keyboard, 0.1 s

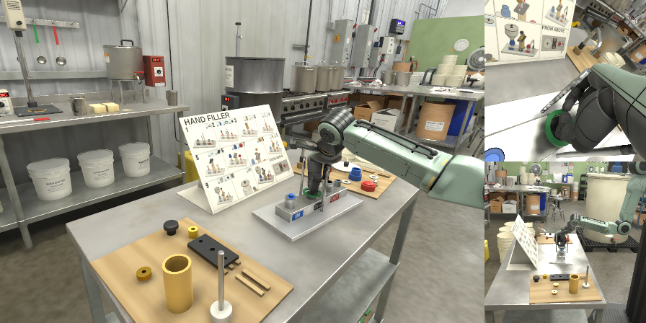R 227 380 763, -3 100 -1, 18 1 98, 0, tips 22 44 129, 25 66 131, 8 54 78, -13 50 70. Base. Camera 437, 1 36 93, 100 -3 0

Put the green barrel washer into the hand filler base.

-
